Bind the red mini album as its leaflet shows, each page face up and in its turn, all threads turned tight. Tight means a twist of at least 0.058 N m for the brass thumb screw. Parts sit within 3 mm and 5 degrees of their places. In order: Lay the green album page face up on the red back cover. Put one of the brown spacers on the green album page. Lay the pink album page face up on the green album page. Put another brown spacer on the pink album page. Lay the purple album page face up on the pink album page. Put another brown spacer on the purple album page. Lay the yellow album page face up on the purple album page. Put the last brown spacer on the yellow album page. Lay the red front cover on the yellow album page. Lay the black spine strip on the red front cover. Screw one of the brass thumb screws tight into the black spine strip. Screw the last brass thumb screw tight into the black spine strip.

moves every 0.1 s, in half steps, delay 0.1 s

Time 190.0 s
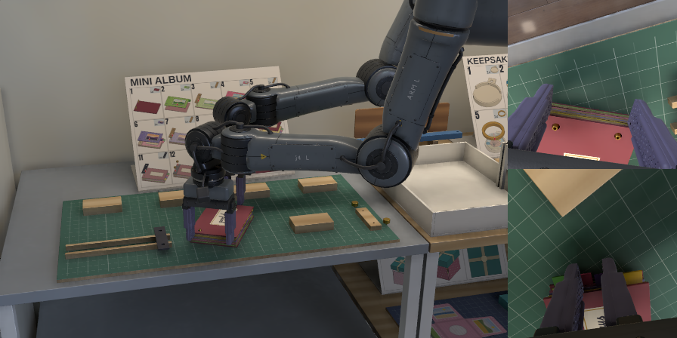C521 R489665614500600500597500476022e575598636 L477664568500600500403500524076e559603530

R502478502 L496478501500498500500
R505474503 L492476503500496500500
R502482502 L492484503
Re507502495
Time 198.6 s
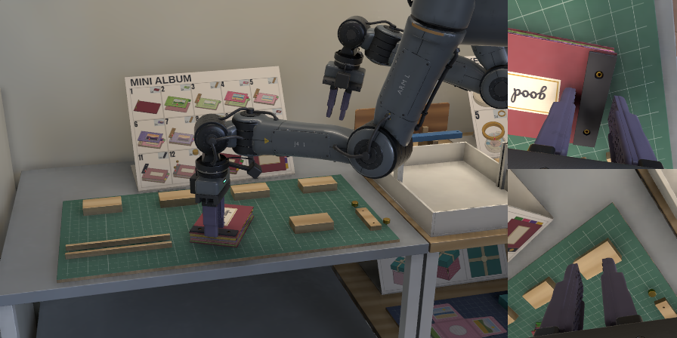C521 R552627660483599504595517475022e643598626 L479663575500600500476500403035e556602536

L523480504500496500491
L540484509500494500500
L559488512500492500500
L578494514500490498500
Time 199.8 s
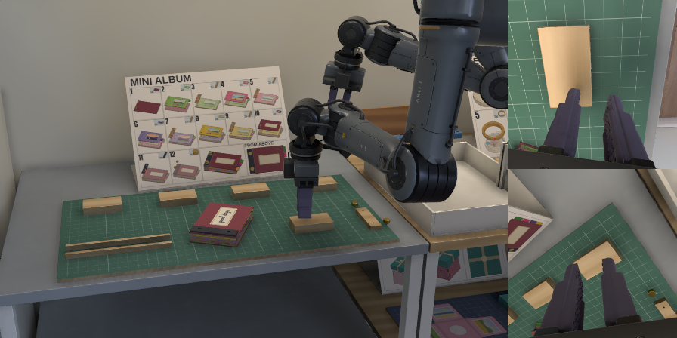C521 R552627660483599504595517475022e643598626 L531658585499600500501500400026e569605511

L616500524500482498500e473496495
L606500523500484500500
L597502521500486500500
L585506519500488498500
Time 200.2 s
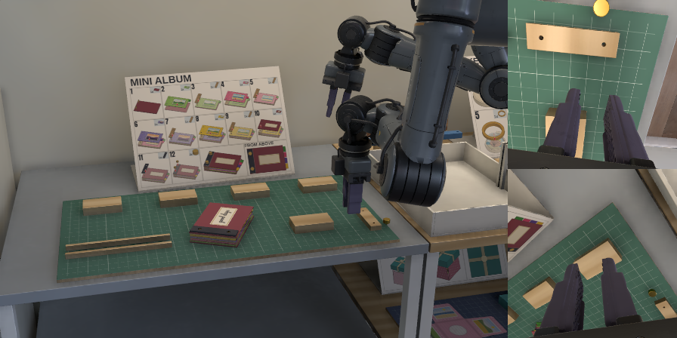C521 R552627660483598504595517475022e643598626 L557658590499600500515500401026e564604509

L570510516500490498500
L551512513500492500500
L534512508
L517508503
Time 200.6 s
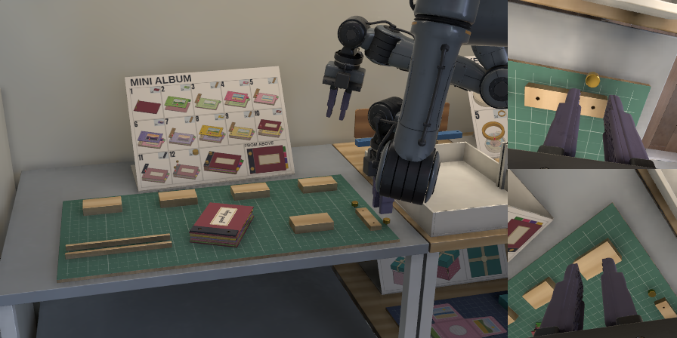C521 R552627660483599504595517475022e643598626 L573660594500600500523500403026e564604513

L506506501
hold
hold
hold
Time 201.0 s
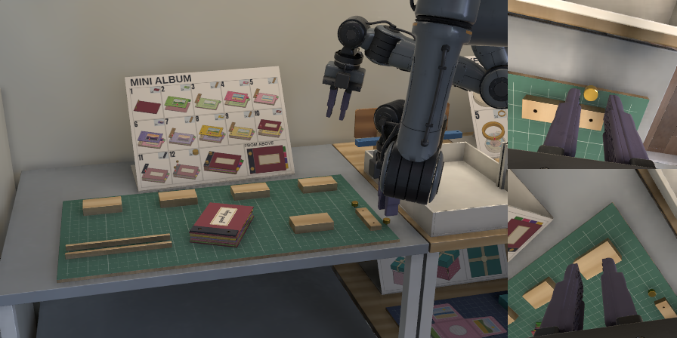C521 R552627660483599504595517475022e643598626 L575662594500600500523500403026e566604513

L500504500
L500510500500498500500
L500514502
L498518502
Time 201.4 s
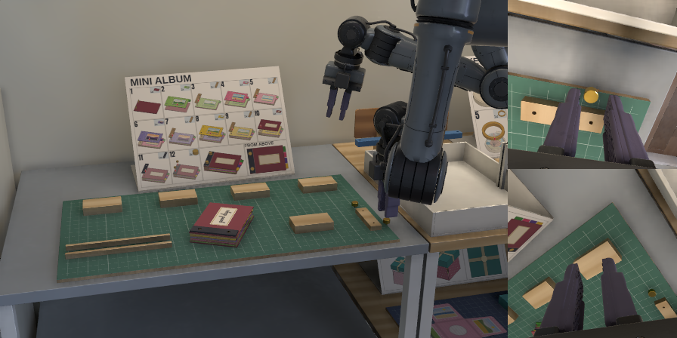C521 R552627660483599504595517475022e643598626 L575663594500600500524500403026e567605513

L498520502502500500500
L500520500
L502516500
L500512500500500500484
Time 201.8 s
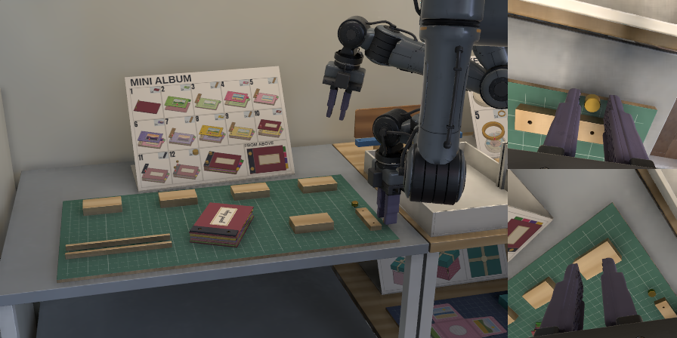C521 R552627660483599504595517475022e643598626 L575667594500600500524500403026e575605513

hold
hold
hold
hold
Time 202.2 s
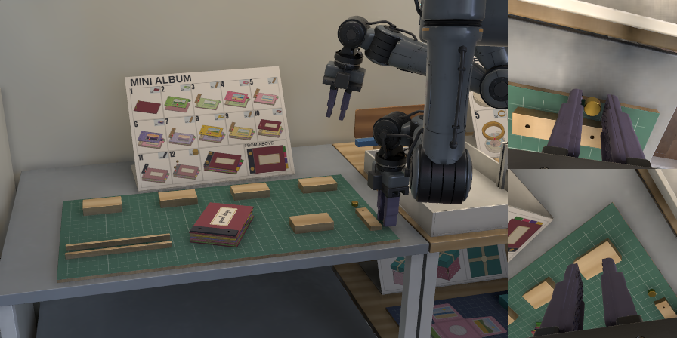C521 R552627660483599504595517475022e643598626 L575668594500600500524500403016e578605513

hold
hold
L500500500500500500495
L500500500500500500504
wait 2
L500490500
L500478500
L496466501500498500500
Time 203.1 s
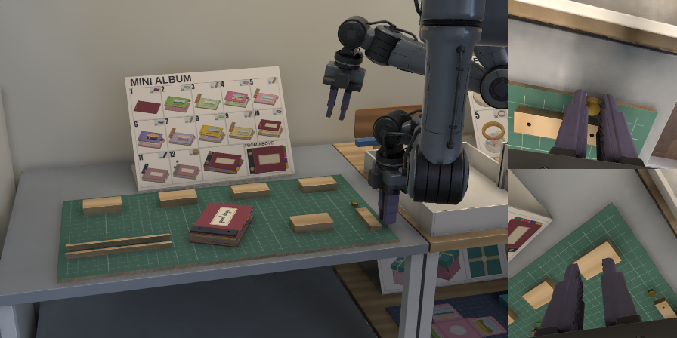C521 R552627660483599504595517475022e643598626 L575667595500600500524500403015e576605513

L494460499500494500500
L483464495500482500500
L470474491500468500500
L453486488498454498500
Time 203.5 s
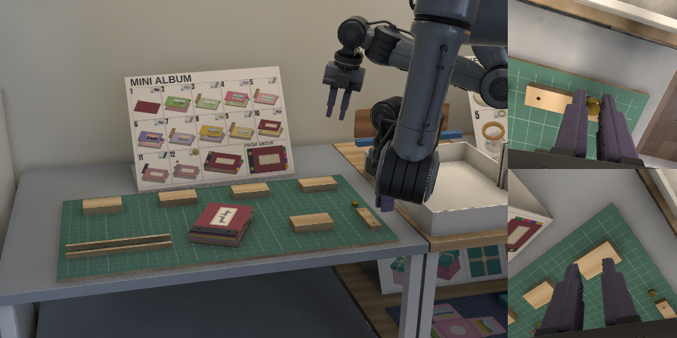C521 R552627660483598504595517475022e643598626 L572659594500600501534501406015e564604513

L441496486498440498500e499498486
L428500485500428500500e511500480
L421500480500418502500e513500483
L409500478500410502500e516500487
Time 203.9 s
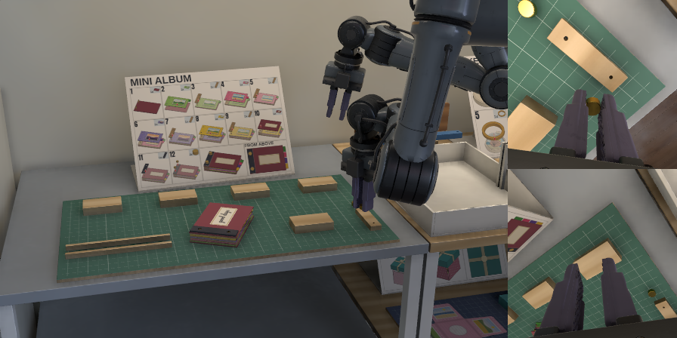C521 R552627660483599504595517475022e643598626 L558658591501600500574500433015e563604510

L402500477500404500500e515502495
L400500475500398500500e513504506
L396500474498394502500e504502513
L394500475498394502500e496502521
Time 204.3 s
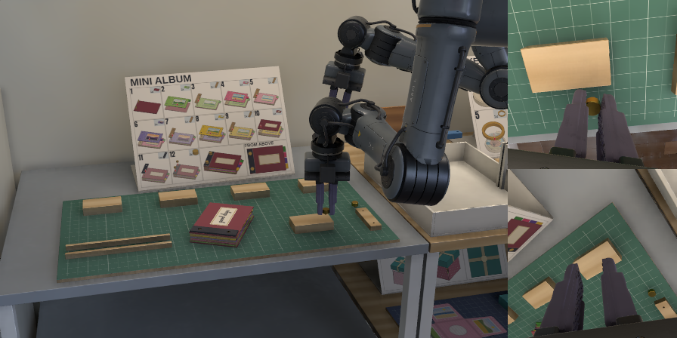C521 R552627660483598504595517475022e643598626 L537658585501600500600499503015e566604510

L394500475500394502500e491502530
L398500476500396502500e488502533
L402500475500398500500e478500536
L407500478500406500500e468496538
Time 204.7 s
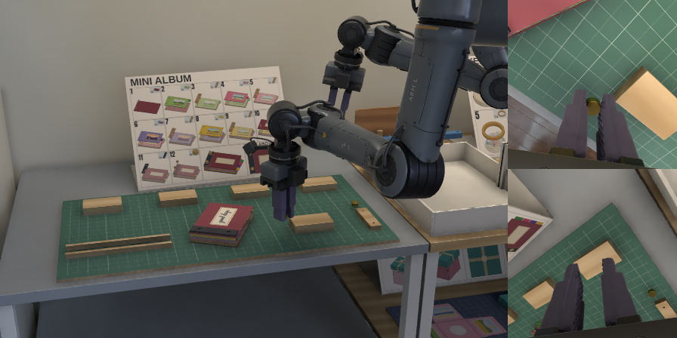C521 R552627660483598504595517475022e643598626 L514658580500600500567499574015e565605516

L411498480498414500500e468494538
L423500481498422500500
L434502484500432502500
L447504489500446502500
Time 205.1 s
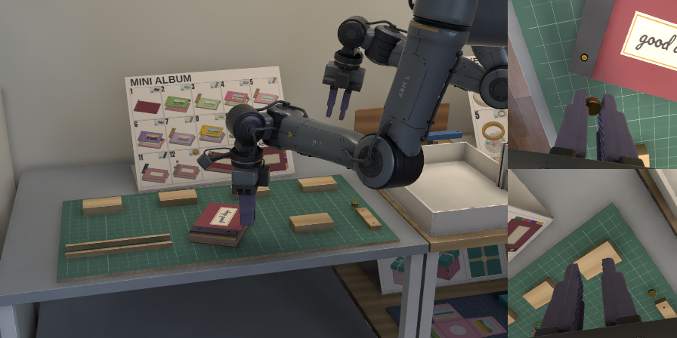C521 R552627660483598504595517475022e643598626 L495658575501600500508499600015e558603525

L460504491498460500500e487494527
L476504492498476500500e495496515
L489504496500488502500e500500510
Le501500504
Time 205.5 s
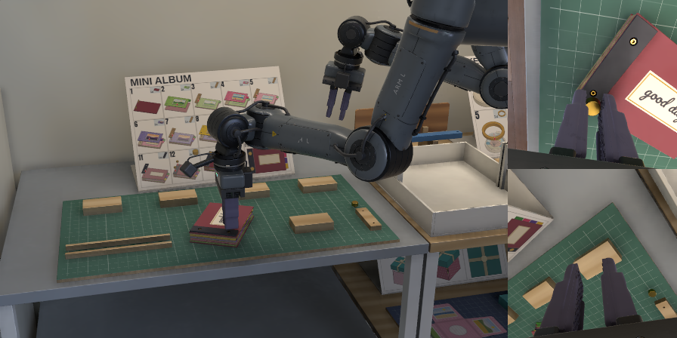C521 R552627660483598504595517475022e643598626 L488659573500600500482500598015e555602531

hold
hold
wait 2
L498500500
L496502499
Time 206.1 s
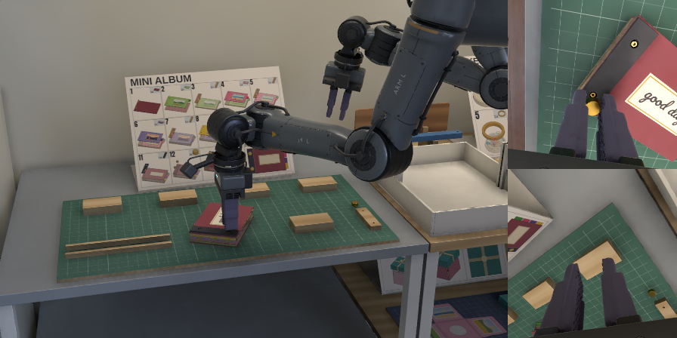C521 R552627660483599504595517475022e643598626 L487659573500600500481500598015e555602532

L496504499
L498506500
L500506500
L500508500
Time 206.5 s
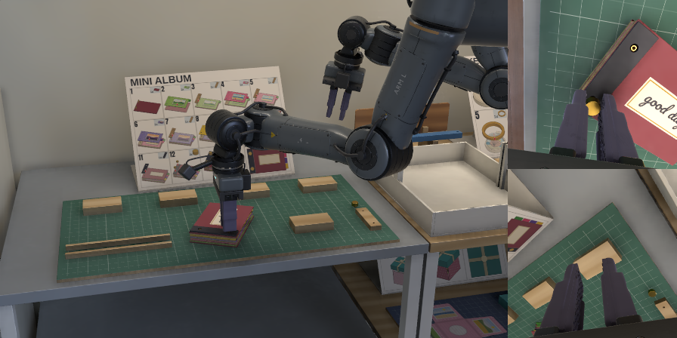C521 R552627660483599504595517475022e643598626 L487660573500600500481500598015e556602533

L498508498
L500506500
L500504500
hold
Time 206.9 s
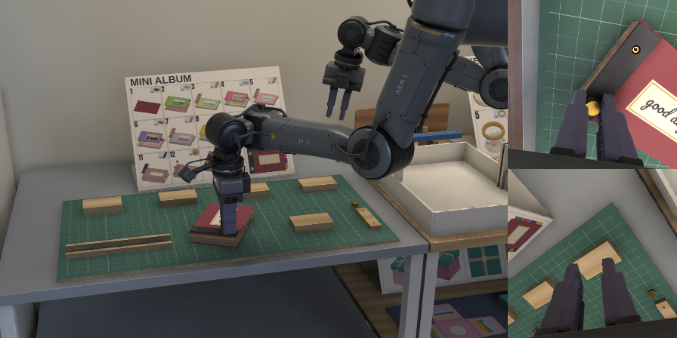C521 R552627660483598504595517475022e643598626 L487662573500600500481500598015e557602535

hold
L500502500500548500500
L500502500500598500500
L500502500500616500500
L500502500500618500500
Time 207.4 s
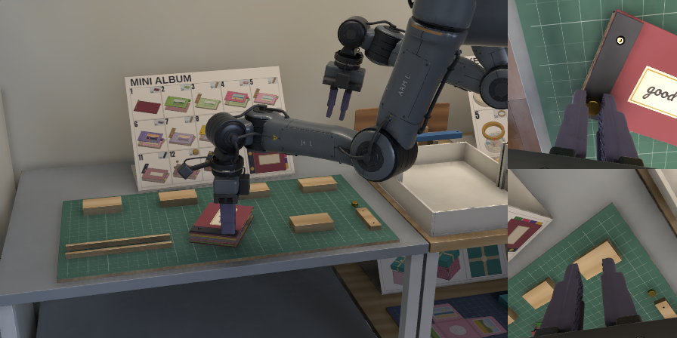C521 R552627660483599504595517475022e643598626 L487662573500600500517500599015e558603533

L500502500500616500500
L500502500500616500500
L500502500500618500500
L500502500500618500500
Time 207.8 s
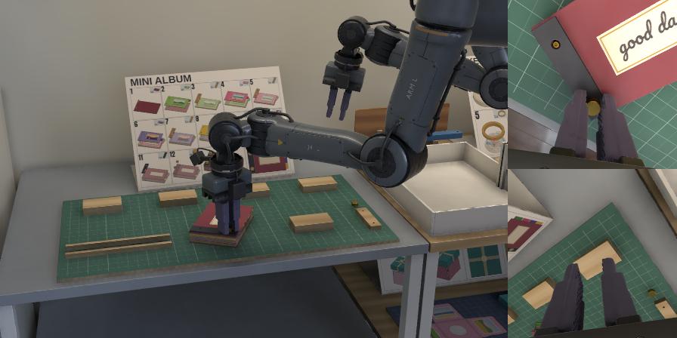C521 R552627660483599504595517475022e643598626 L486662573500600500587500549015e562604531

L500502500500618500500
L500502500500618500500
L500502500500616500500
L500502500500616500500
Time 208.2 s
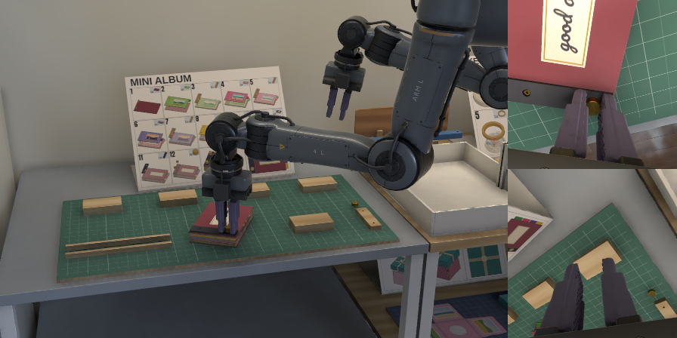C521 R552627660483599504595517475022e643598626 L486662573500600500593500463015e565605529

L500502500500618500500
L500502500500618500500
L500502500500616500500
L500502500500616500500
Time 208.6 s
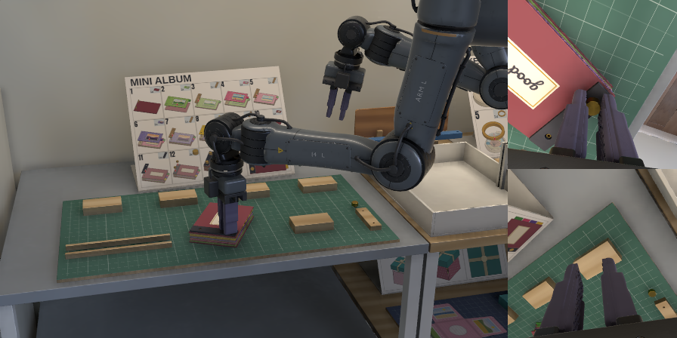C521 R552627660483599504595517475022e643598626 L486662573500600500529500404015e566605530

L500502500500618500500
L500502500500618500500
L500502500500616500500
L500502500500616500500
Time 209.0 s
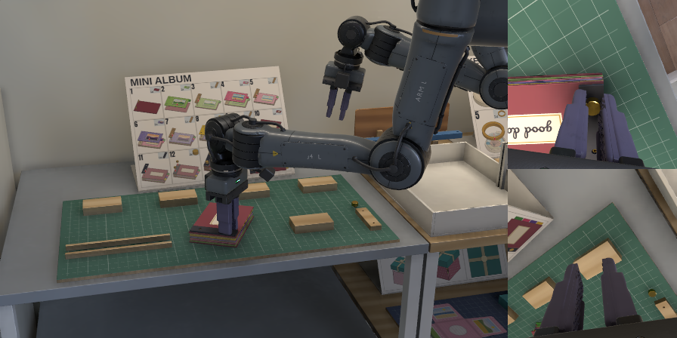C521 R552627660483599504595517475022e643598626 L486662573500600500444500417015e564604531

L500502500500616500500
L500502500500616500500
L500502500500616500500e467490508
L500502500500616500500
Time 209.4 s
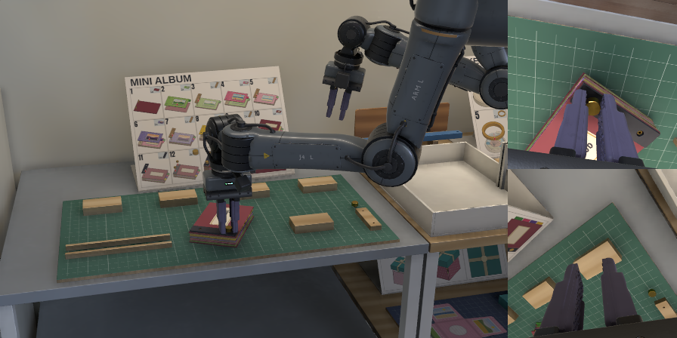C521 R552627660483598504595517475022e643598626 L486662573500600500400500492015e561603533

L500502500500616500500e480494502
L500502500500614500500e496500499
L500502500500616500500e498500498
L500502500500616500500e499502496
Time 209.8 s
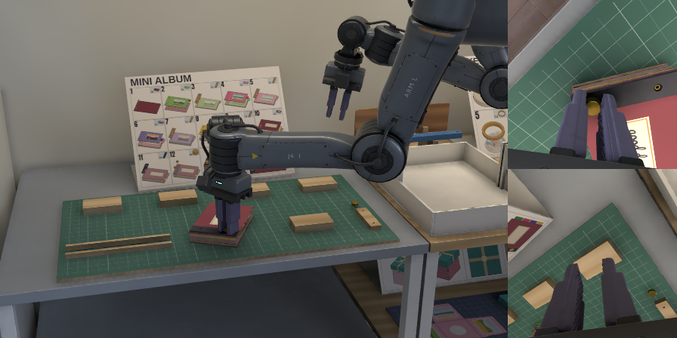C521 R552627660483599504595517475022e643598626 L487662573500600500431500572015e556602534

L500502500500616500500e499502496
L500502500500616500500e499500496
L500502500500616500500e499502496
L500502500500608500510e497500496
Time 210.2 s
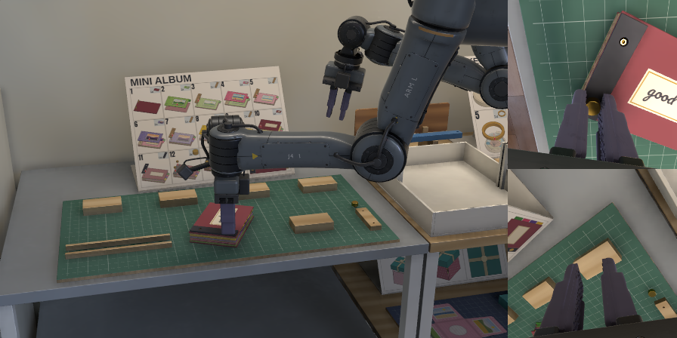C521 R552627660483598504595517475022e643598626 L487662573500600500512500599015e556602534

L500502500500566500509
L500502500500522500500
hold
hold
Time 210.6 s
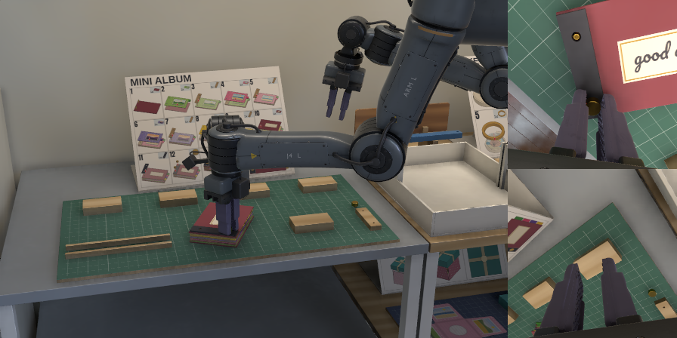C521 R552627660483598504595517475022e643597626 L487662573500600500560500580015e556602534

hold
L500500500500490500500
L500500500500450500500
L500500500500406500500
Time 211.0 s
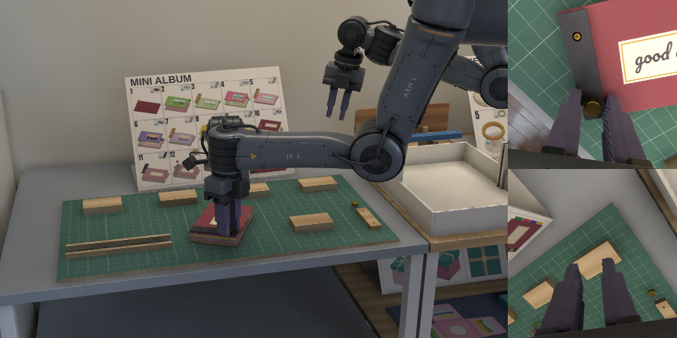C521 R552627660483599504595517475022e643597626 L487662573500600500558500581024e556602534

L500500500500388500500
L500498500500384502500
L500498500498384502500
L500498500498384500500
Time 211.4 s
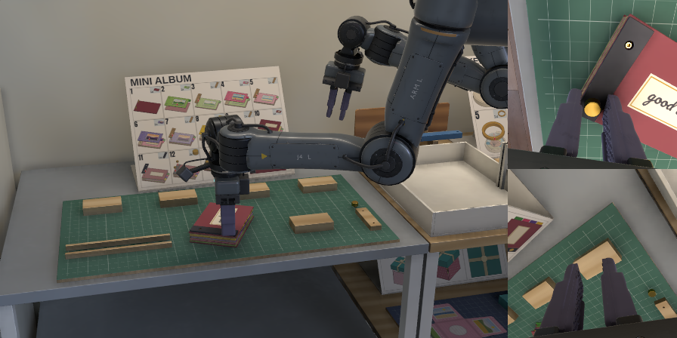C521 R552627660483599504595517475022e643597626 L486662573500600500483500598024e561603533

L500500500500386500500
L500500500500386500500
L502500500500386500500
L500500500500384502500
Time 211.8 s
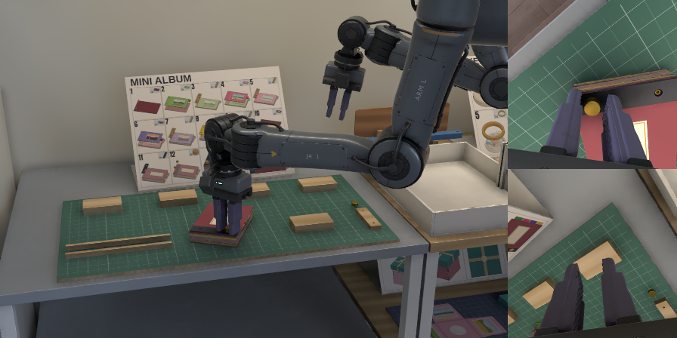C521 R552627660483599504595517475022e643597626 L486662573501600500413500548024e564604531

L500500500498384500500
L500500500500384500500
L498498500500384500500
L500500500500386500500
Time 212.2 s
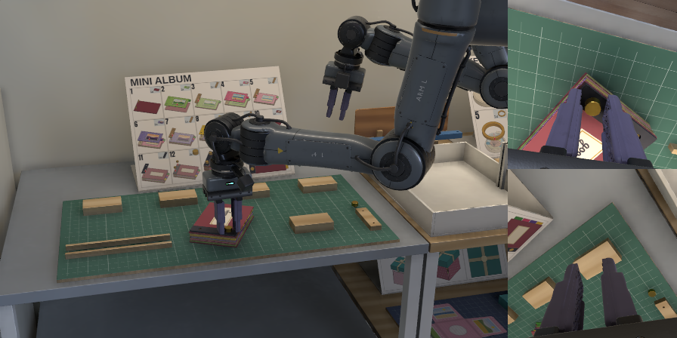C521 R552627660483598504595517475022e643597626 L486662573500600500407500462024e566604530

L500500500498386500500
L500500500498384500500
L500500500500384500500
L500500500500384500500
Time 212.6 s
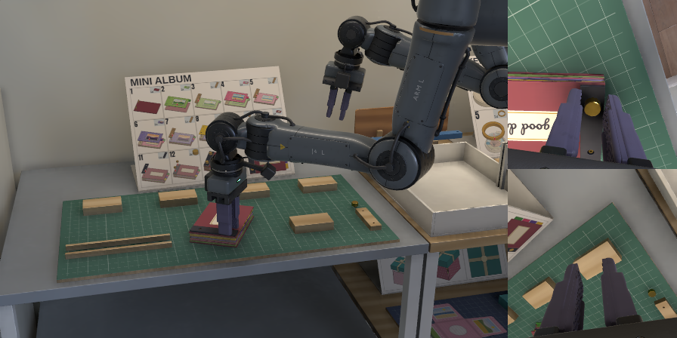C521 R552627660483599504595517475022e643597626 L487662573500600500471500404024e565604529

L500500500500386500500
L500500500500386500500
L500500500500386500500
L500500500500386500500e473494517
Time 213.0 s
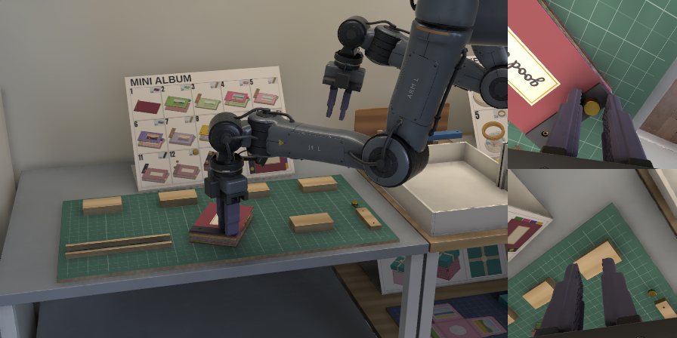C521 R552627660483599504595517475022e643597626 L487662573500600500556500417024e562604531

L498500500500384500500
L500500502500384498500e480494512
L500500500498384498500e491496504
L502500498498384500500e496498501
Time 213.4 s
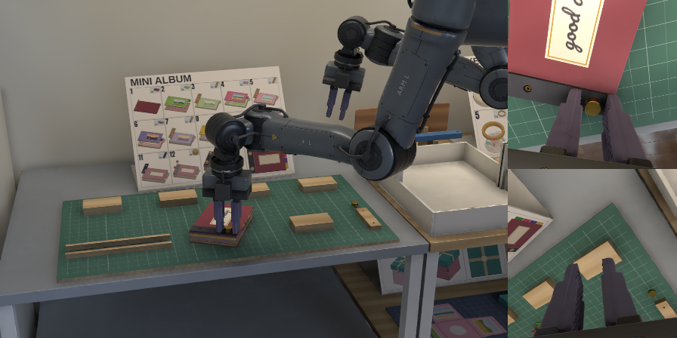C521 R552627660483598504595517475022e643598626 L486662573500600501600500491024e557602535

L500500500500386500500e500500500
L500500502500386500500e500500500
L500500500500384500500e500500498
L498500500500392500500e500500500
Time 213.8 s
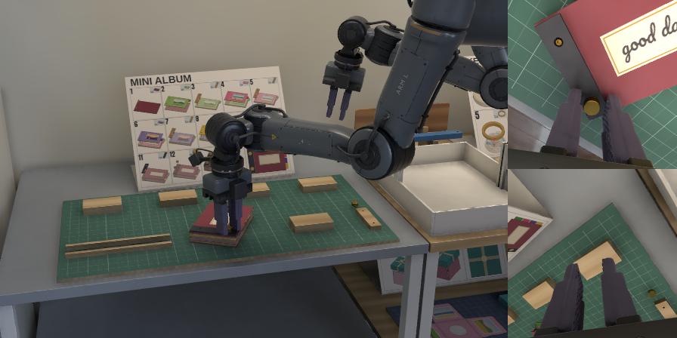C521 R552627660483599504595517475022e643598626 L487662573500600500570500571024e557602535

L500500500500432500500
hold
hold
hold
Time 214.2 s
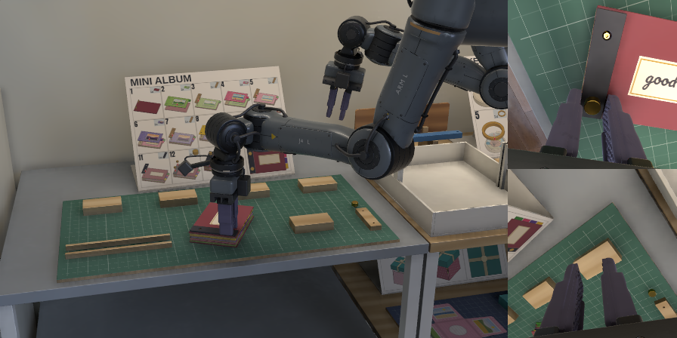C521 R552627660483598504595517475022e643598626 L487662573500600500525500597024e557602535

L500500500500500500486
hold
hold
hold
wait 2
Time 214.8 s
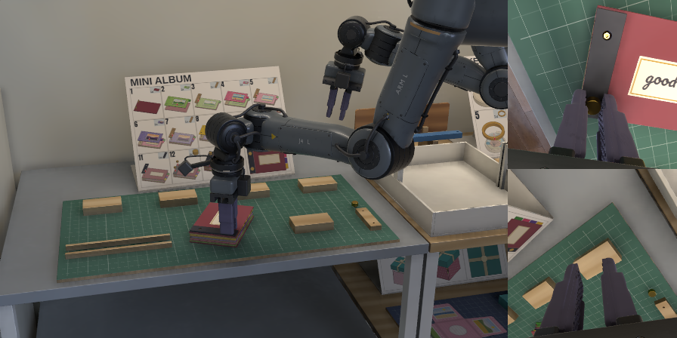C521 R552627660483599504595517475022e643598626 L487662573500600500525500597015e557602535

hold
L500500500500500500495
L500500500500526500504
L500500500500574500500
L500500500500606500500
L500500500500614500500
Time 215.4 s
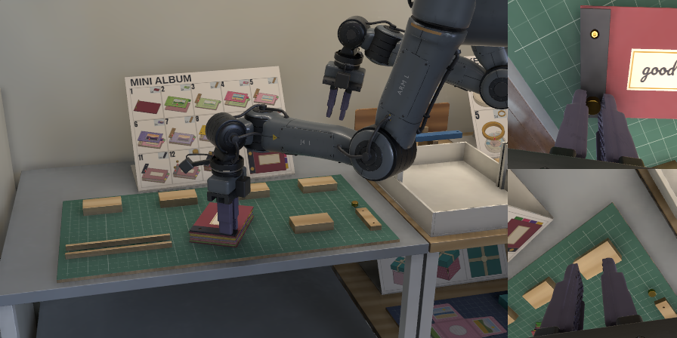C521 R552627660483599504595517475022e643598626 L487662573500600500549500587015e558603534

L500500500500616500500
L500500500500616500500
L500500500500616500500
L502500500500616500500
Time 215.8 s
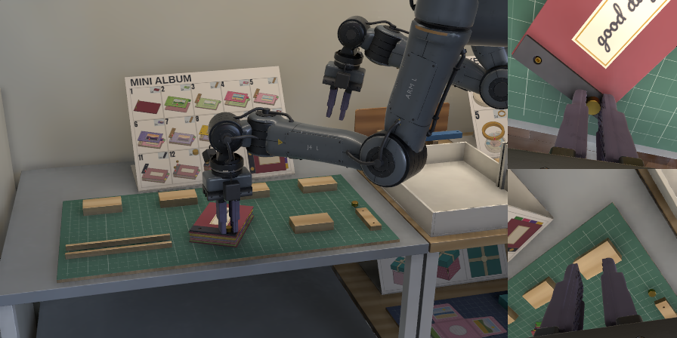C521 R552627660483599504595517475022e643598626 L486662573500600500599500517015e562604531

L502500500500616500500
L500500498500614500500
L500500498500614500500
L500500498500614500500
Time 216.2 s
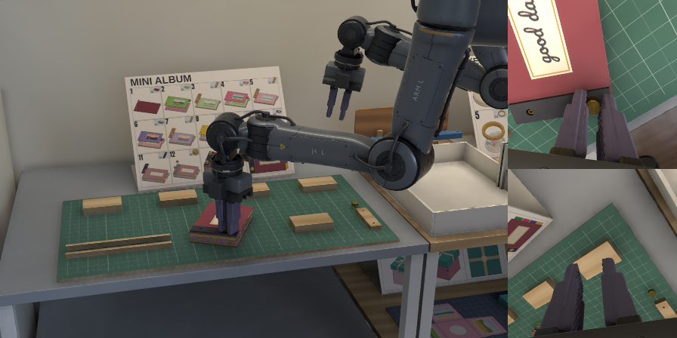C521 R552627660483599504595517475022e643598626 L487662573500600500575500434015e565605529

L500500500500616500500
L500500500500616500500
L500500500500616500500
L500500498500614500500
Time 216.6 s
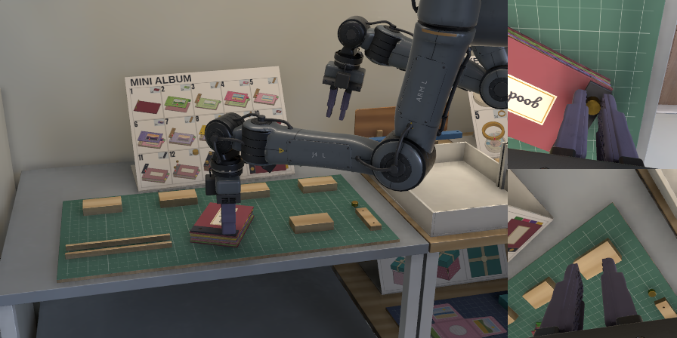C521 R552627660483599504595517475022e643598626 L487662573500600500496500400015e566605529

L500500498500614500500
L500500500500616500500
L498500500500616500500
L498500500500616500500
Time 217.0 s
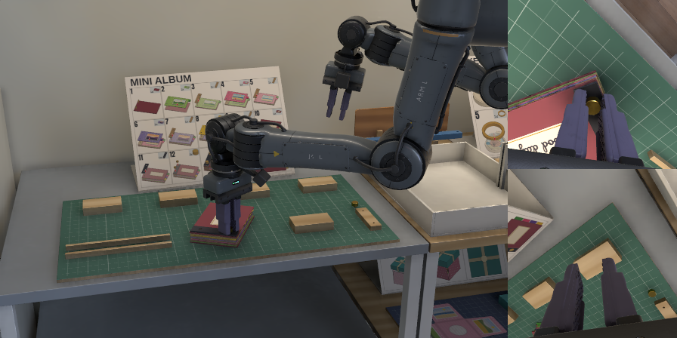C521 R552627660483599504595517475022e643598626 L487662573500600500420500440015e565604531

L498500500500614500500e474494511
L498500500500614500500
L498500500500616500500
L500500500500616500500
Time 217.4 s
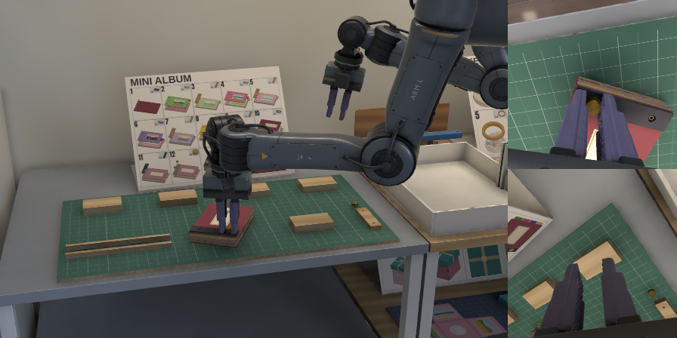C521 R552627660483598504595517475022e643598626 L487662573500600500403500525015e560603533

L500500500500614500500e486496503
L500500500500614500500e496500499
L500500500500616500500e500500498
L500500500500616500500e500500500
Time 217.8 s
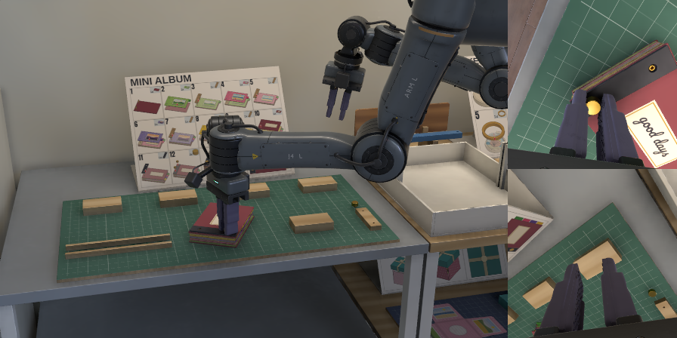C521 R552627660483598504595517475022e643598626 L487662573500600500458500591015e556602534

L500500500500616500500e498500500
L500500500500616500500e502502500
L500500502500590500510
L500500502500542500509e502500500
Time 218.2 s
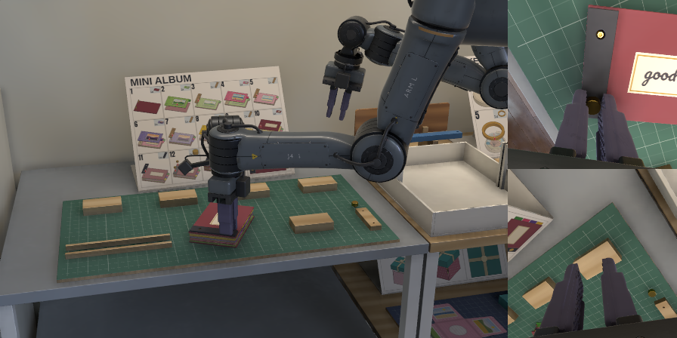C521 R552627660483599504595517475022e643598626 L487662573500600500544500590015e556602534

hold
hold
hold
hold
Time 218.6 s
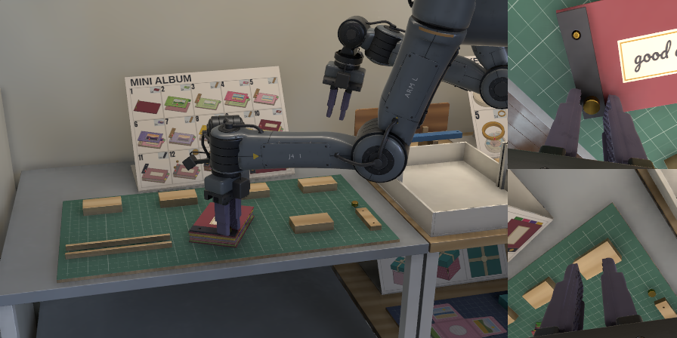C521 R552627660483599504595517475022e643598626 L487662573500600500560500580024e557602534

L500500500500474500500
L500500500500426500500
L502500500500394500500
L500500500500386500500
